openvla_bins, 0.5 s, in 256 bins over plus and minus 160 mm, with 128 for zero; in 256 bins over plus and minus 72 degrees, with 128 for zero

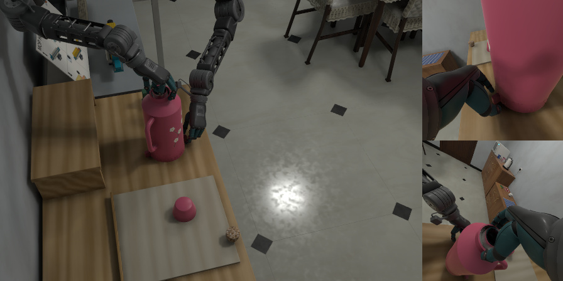R -167 -155 1433, 0 66 75, 96 21 -18, 61, tips 17 8 124, 24 85 125, 6 83 125, -10 43 56. L -95 -16 1657, -40 69 60, -30 -72 63, 22, tips 15 -21 125, 15 -72 125, 6 -43 74, -10 -40 66. Base. Camera 1263, 0 -66 -75

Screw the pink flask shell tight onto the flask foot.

128 128 128 128 128 128 123 127 128 128 128 128 128 128 128 128 128 128 128 128 128 127 128 128 128 33 128 122 128 128 132 128 128 128 128 128 128 128 128 128 128
